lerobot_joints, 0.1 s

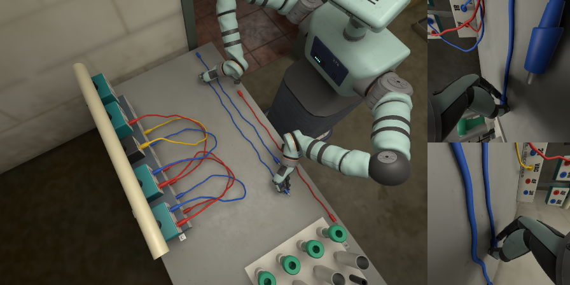R joints 118 62 -124 122 77 -106 115, 531 -306 11, 0 -72 -70, 100 0 0, 5, tips 13 26 104, 13 51 106, 5 36 62. L joints 118 64 -124 123 80 -110 119, 518 321 11, -6 71 -70, -100 -8 0, 4, tips 13 -27 105, 13 -50 106, 6 -37 62. Torso joints 132. Base. Camera 807 295 912, -15 -30 -94, -87 50 -2
{"right_j1.pos": 118.3, "right_j2.pos": 62.3, "right_j3.pos": -123.8, "right_j4.pos": 122.4, "right_j5.pos": 76.6, "right_j6.pos": -106.2, "right_j7.pos": 115.0, "right_grip.pos": 6, "right_thumb_x.pos": 12.6, "right_thumb_y.pos": 26.3, "right_thumb_z.pos": 104.4, "right_index_x.pos": 13.1, "right_index_y.pos": 51.1, "right_index_z.pos": 106.1, "right_middle_x.pos": 5.3, "right_middle_y.pos": 36.5, "right_middle_z.pos": 62.3, "left_j1.pos": 117.9, "left_j2.pos": 63.9, "left_j3.pos": -123.8, "left_j4.pos": 123.3, "left_j5.pos": 80.5, "left_j6.pos": -109.7, "left_j7.pos": 118.8, "left_grip.pos": 5, "left_thumb_x.pos": 12.8, "left_thumb_y.pos": -26.6, "left_thumb_z.pos": 104.7, "left_index_x.pos": 13.4, "left_index_y.pos": -49.7, "left_index_z.pos": 106.1, "left_middle_x.pos": 5.6, "left_middle_y.pos": -37.0, "left_middle_z.pos": 61.6, "t1.pos": 131.9, "forward.pos": 0.0, "left.pos": 0.0, "turn_left.pos": 0.0}

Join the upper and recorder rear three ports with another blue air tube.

{"right_j1.pos": 118.4, "right_j2.pos": 62.4, "right_j3.pos": -123.8, "right_j4.pos": 122.5, "right_j5.pos": 76.7, "right_j6.pos": -106.2, "right_j7.pos": 114.9, "right_grip.pos": 0, "right_thumb_x.pos": 14.1, "right_thumb_y.pos": 42.2, "right_thumb_z.pos": 98.4, "right_index_x.pos": 16.1, "right_index_y.pos": 34.0, "right_index_z.pos": 98.5, "right_middle_x.pos": 5.3, "right_middle_y.pos": 36.5, "right_middle_z.pos": 59.8, "left_j1.pos": 118.0, "left_j2.pos": 63.9, "left_j3.pos": -123.7, "left_j4.pos": 123.3, "left_j5.pos": 80.7, "left_j6.pos": -109.7, "left_j7.pos": 118.7, "left_grip.pos": 0, "left_thumb_x.pos": 15.3, "left_thumb_y.pos": -49.1, "left_thumb_z.pos": 95.7, "left_index_x.pos": 17.7, "left_index_y.pos": -28.2, "left_index_z.pos": 95.6, "left_middle_x.pos": 5.6, "left_middle_y.pos": -36.9, "left_middle_z.pos": 59.0, "t1.pos": 131.7, "forward.pos": -0.2, "left.pos": 0.0, "turn_left.pos": 0.0}
